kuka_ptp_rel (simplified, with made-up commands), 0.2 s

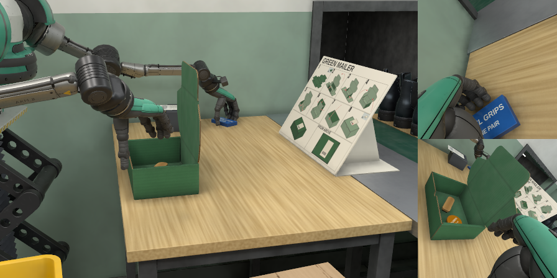R joints -18 67 28 113 113 -65 -56, 418 -322 920, 12 23 -96, 48 84 26, 96, tips 15 -12 123, 21 106 124, 4 107 125, -13 107 121, -27 101 104. L joints 59 28 -19 39 15 -54 30, 684 473 764, 0 1 -100, -83 -56 0, 62, tips 15 -8 124, 21 -86 126, 4 -85 125, -13 -85 121, -27 -87 109. Torso joints 226. Base. Camera 479 -1237 1211, 8 95 -29, 100 -8 0

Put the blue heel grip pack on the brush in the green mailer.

L: PTP_REL {A1 -0.03, A2 0.01, A3 0.01, A4 0.05, A5 0.00, A6 -0.02, A7 0.01}
L: GRIP(53.7)
L: SET_thumb({thumb_x 0.0, thumb_y -1.6, thumb_z 0.0})
L: SET_index({index_x -0.1, index_y 1.3, index_z 0.0})
L: SET_middle({middle_x 0.0, middle_y 2.4, middle_z 0.1})
L: SET_ring({ring_x 0.0, ring_y 2.6, ring_z 0.0})
L: SET_little({little_x 0.2, little_y 3.4, little_z 0.4})
